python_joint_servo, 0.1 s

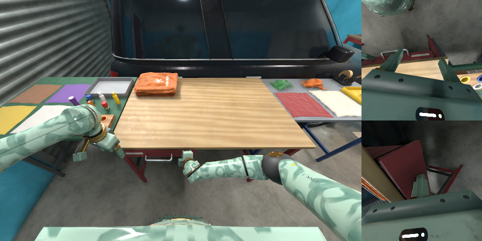R joints 52 16 -106 86 14 -69 36, 444 -16 724, 66 19 -73, -74 0 -67, 0. L joints 48 62 -56 123 105 -115 72, 373 290 925, 0 1 -100, 34 94 1, 90. Torso joints 361. Base. Head 0 49. Camera 135 0 1395, 66 0 -75, 0 -100 0
right.servo_j([0.901, 0.287, -1.852, 1.493, 0.247, -1.200, 0.635])
right.gripper.move(0.000)
left.servo_j([0.839, 1.080, -0.970, 2.150, 1.838, -2.002, 1.258])
left.gripper.move(0.090)
torso.move(0.361)
base.move(0.000, 0.000, 0.000)
head.move(0.000, 0.850)

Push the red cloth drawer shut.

right.servo_j([0.907, 0.283, -1.848, 1.480, 0.230, -1.196, 0.636])
left.servo_j([0.839, 1.078, -0.970, 2.147, 1.837, -2.002, 1.257])
head.move(0.000, 0.848)
